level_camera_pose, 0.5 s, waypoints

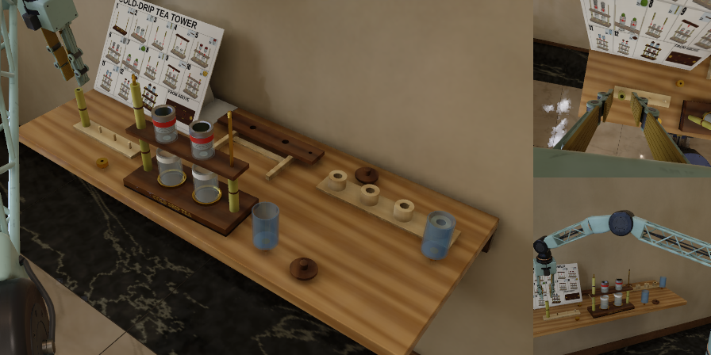R -509 781 1410, 10 99 14, 82 -1 -57, 43. Base. Camera 957, 0 63 78, 100 0 0
R373695603510599514582499443043 B500500500

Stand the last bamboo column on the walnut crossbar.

R373708602510598514582500443044
